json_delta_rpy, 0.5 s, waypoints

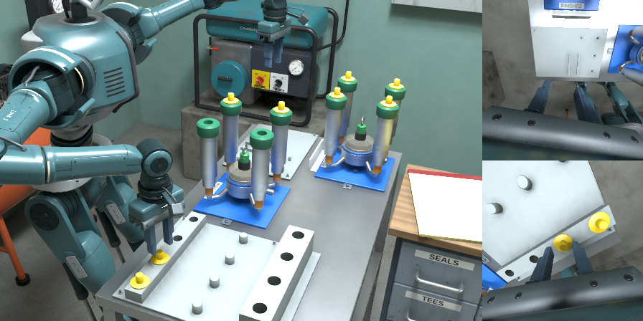R 332 -365 72, 1 0 -100, -52 -86 -1, 34. L 479 271 272, 1 -1 -100, -40 -92 0, 42. Base. Camera 650 -1209 783, -15 86 -49, 98 18 2

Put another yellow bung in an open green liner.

{"right": {"position": {"x": -2.5, "y": 2.0, "z": -27.5}, "rotation": {"roll": 0.0, "pitch": 0.5, "yaw": -0.5}}, "left": {"position": {"x": 0.0, "y": 0.0, "z": 0.2}}, "base": {"forward": 0.1, "left": 0.0, "turn_left": 0.0}}
